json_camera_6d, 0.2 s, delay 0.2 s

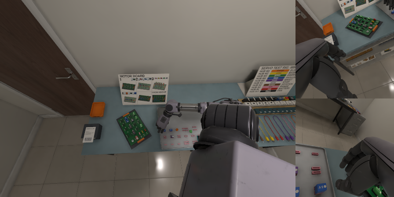R 113 239 844, -6 62 78, -54 64 -55, 25, tips 15 27 124, 22 67 125, 5 66 126, -11 40 66, -27 37 59. L -290 487 373, 18 63 75, 14 74 -65, 96, tips 15 12 123, 26 -105 124, 5 -106 125, -16 -106 122, -40 -102 103. Base. Head -64 60. Camera 936, 0 -50 -87
{"right": {"position": [0.113, 0.239, 0.844], "rotation": [0.840, 0.456, -0.294, -0.539, 0.638, -0.551], "gripper": 0.025, "thumb": [0.015, 0.027, 0.124], "index": [0.022, 0.067, 0.125], "middle": [0.005, 0.066, 0.126], "ring": [-0.011, 0.040, 0.066], "little": [-0.027, 0.037, 0.059]}, "left": {"position": [-0.290, 0.487, 0.373], "rotation": [0.975, -0.219, -0.044, 0.137, 0.743, -0.655], "gripper": 0.096, "thumb": [0.015, 0.012, 0.123], "index": [0.026, -0.105, 0.124], "middle": [0.005, -0.106, 0.125], "ring": [-0.016, -0.106, 0.122], "little": [-0.040, -0.102, 0.103]}, "base": [0.000, 0.000, 0.000], "head": [-1.118, 1.049]}

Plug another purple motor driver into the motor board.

{"right": {"position": [0.195, 0.274, 0.844], "rotation": [0.955, 0.247, -0.163, -0.295, 0.752, -0.590], "gripper": 0.024, "thumb": [0.015, 0.027, 0.124], "index": [0.022, 0.066, 0.125], "middle": [0.005, 0.067, 0.126], "ring": [-0.011, 0.040, 0.066], "little": [-0.028, 0.037, 0.059]}, "left": {"position": [-0.289, 0.487, 0.373], "rotation": [0.975, -0.219, -0.044, 0.137, 0.743, -0.655], "gripper": 0.096, "thumb": [0.015, 0.012, 0.123], "index": [0.026, -0.105, 0.124], "middle": [0.005, -0.106, 0.125], "ring": [-0.016, -0.106, 0.122], "little": [-0.040, -0.102, 0.103]}, "base": [0.000, 0.000, 0.000], "head": [-1.117, 1.049]}
